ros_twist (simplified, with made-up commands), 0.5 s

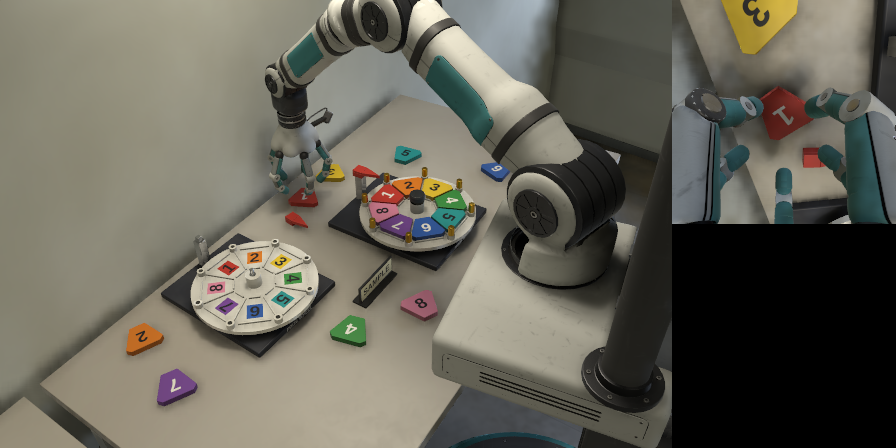R 657 -269 62, 0 0 -100, -28 96 0, 71, tips 0 -44 147, 41 -14 146, 26 35 146, -26 35 146, -42 -14 146. Base. Camera -21 733 912, 40 -66 -63, -89 -46 -7

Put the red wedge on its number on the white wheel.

twist: {linear: {x: -0.003, y: -0.008, z: -0.080}, angular: {x: 0.00, y: 0.00, z: 0.00}}
gripper: {position: 0.071}
thumb: {thumb_x: 0.000, thumb_y: 0.000, thumb_z: 0.000}
index: {index_x: 0.000, index_y: 0.000, index_z: 0.000}
middle: {middle_x: 0.000, middle_y: 0.000, middle_z: 0.000}
ring: {ring_x: 0.000, ring_y: 0.000, ring_z: 0.000}
little: {little_x: 0.000, little_y: 0.000, little_z: 0.000}
cmd_vel: {linear: {x: 0.000, y: 0.000}, angular: {z: 0.000}}
